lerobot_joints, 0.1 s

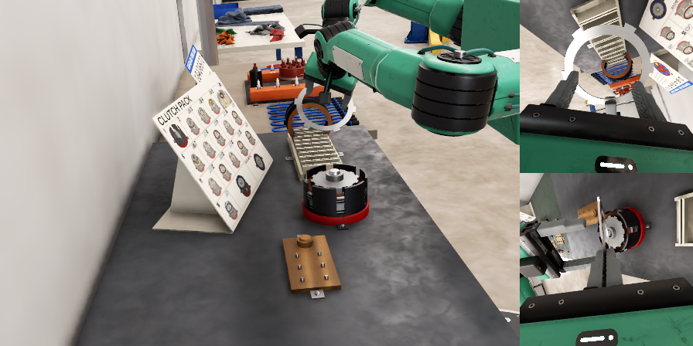R joints 115 60 -107 130 -76 39 -106, 487 -111 1124, 26 68 -68, -1 -70 -71, 2. L joints 95 36 -88 114 -73 49 -46, 502 -38 1106, -1 -71 -71, 87 -36 35, 77. Torso joints 643. Camera 699 1196 1450, -2 -92 -39, -100 5 -7
{"right_j1.pos": 115.2, "right_j2.pos": 59.9, "right_j3.pos": -107.2, "right_j4.pos": 129.9, "right_j5.pos": -76.2, "right_j6.pos": 38.7, "right_j7.pos": -106.2, "right_grip.pos": 2, "left_j1.pos": 95.4, "left_j2.pos": 35.8, "left_j3.pos": -88.3, "left_j4.pos": 114.0, "left_j5.pos": -72.7, "left_j6.pos": 48.8, "left_j7.pos": -45.9, "left_grip.pos": 70, "t1.pos": 643.1}

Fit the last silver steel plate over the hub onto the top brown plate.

{"right_j1.pos": 115.1, "right_j2.pos": 60.0, "right_j3.pos": -107.1, "right_j4.pos": 129.9, "right_j5.pos": -76.2, "right_j6.pos": 38.6, "right_j7.pos": -106.3, "right_grip.pos": 0, "left_j1.pos": 95.1, "left_j2.pos": 35.3, "left_j3.pos": -88.5, "left_j4.pos": 113.7, "left_j5.pos": -73.1, "left_j6.pos": 48.5, "left_j7.pos": -45.8, "left_grip.pos": 70, "t1.pos": 643.1}
